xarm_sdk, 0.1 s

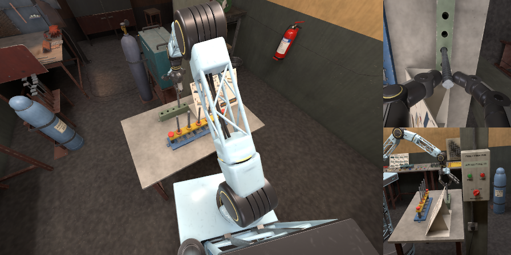R 830 124 247, 6 2 -100, 95 29 6, 15, tips 0 -20 176, 30 124 157, 0 18 178, -30 121 160. Camera 11 189 928, 57 -12 -82, -20 -98 0
arm.set_servo_cartesian([830.1, 124.3, 246.7, 176.6, -0.1, 107.0])
arm.set_gripper_position(86)
arm.move_thumb(0.0, -20.3, 175.8)
arm.move_index(30.3, 124.4, 157.1)
arm.move_middle(0.0, 18.5, 178.1)
arm.move_ring(-30.3, 121.3, 160.1)

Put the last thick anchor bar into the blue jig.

arm.set_servo_cartesian([830.2, 124.4, 253.4, 176.6, -0.1, 107.0])
arm.set_gripper_position(0)
arm.move_thumb(0.0, 2.0, 165.2)
arm.move_index(30.3, 117.4, 163.1)
arm.move_middle(0.0, -16.1, 159.9)
arm.move_ring(-30.3, 117.2, 163.6)
